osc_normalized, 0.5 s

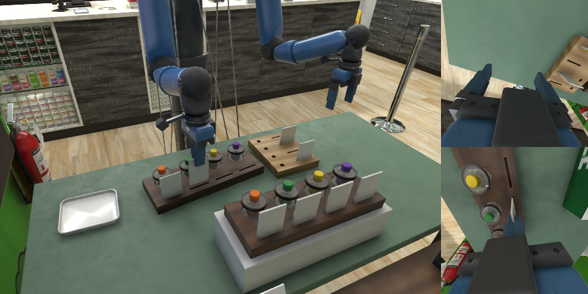R 439 -281 982, 0 0 -100, 100 -7 0, 3. L 455 296 1012, 0 0 -100, 0 -100 0, 94. Base. Camera 1001 -597 1466, -68 47 -56, 56 83 1

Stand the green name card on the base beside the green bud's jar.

[-0.001, -0.002, -0.045, 0.000, 0.000, 0.000, 1.00, 0.000, 0.000, 0.000, 0.000, 0.000, 0.000, -1.00, 0.000, 0.000, 0.000]
